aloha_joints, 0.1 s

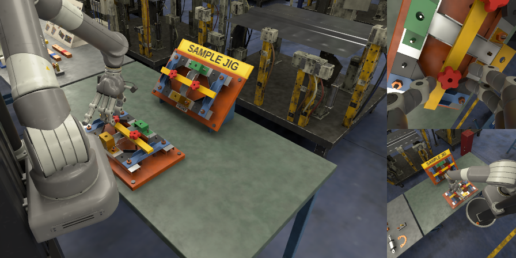R joints -99 43 -47 109 24 71 146, 251 434 118, -19 -8 -98, -72 -67 20, 50, tips 0 -38 176, 30 36 178, 0 35 178, -30 122 159. Torso joints 838. Base. Camera 105 -615 812, 35 72 -60, 90 -43 1
[-1.725, 0.742, -0.825, 1.898, 0.418, 1.231, 2.553, 0.33, 0.000, -0.038, 0.176, 0.030, 0.036, 0.178, 0.000, 0.035, 0.178, -0.030, 0.122, 0.159, 0.838, 0.000, 0.000, 0.000]

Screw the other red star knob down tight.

[-1.713, 0.730, -0.786, 1.879, 0.343, 1.225, 2.430, 0.33, 0.000, -0.037, 0.176, 0.030, 0.036, 0.178, 0.000, 0.036, 0.178, -0.030, 0.125, 0.156, 0.838, 0.000, 0.000, 0.000]
